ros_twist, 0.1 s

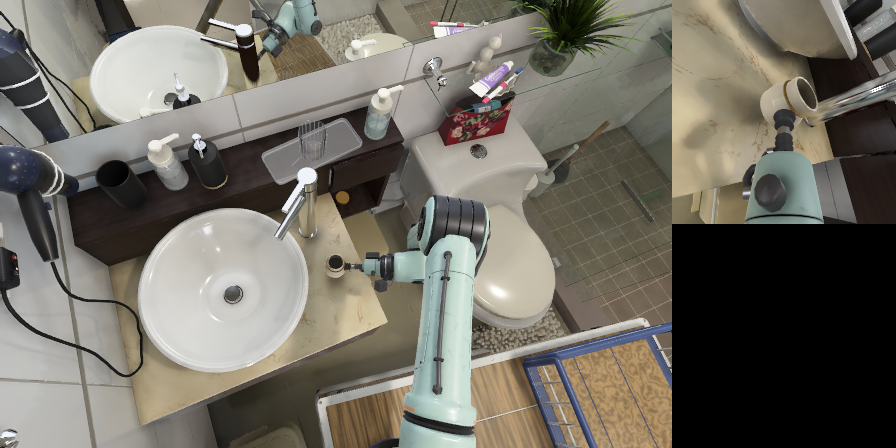R 226 -528 54, 92 -29 -27, 9 -52 85, 0. Camera 375 -238 1070, -14 -37 -92, -97 23 5

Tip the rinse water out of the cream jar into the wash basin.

twist: {linear: {x: 0.000, y: 0.000, z: 0.000}, angular: {x: 0.00, y: 0.00, z: 0.00}}
gripper: {position: 0.000}
